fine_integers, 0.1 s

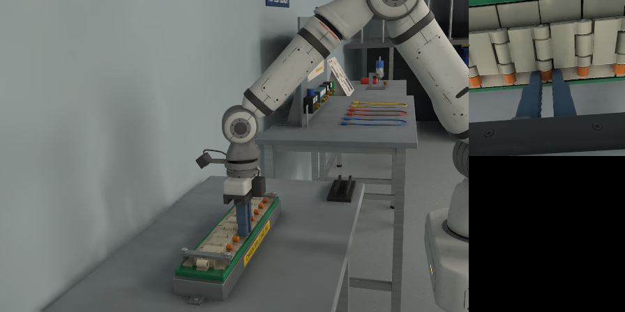R 545 158 64, 0 0 -100, -4 -100 0, 11. Camera 273 1074 476, 29 -92 -26, -96 -28 -6
54537,15805,6351,-31407,660,-65,1056

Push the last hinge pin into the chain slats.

54683,15802,6341,-31414,659,-82,0
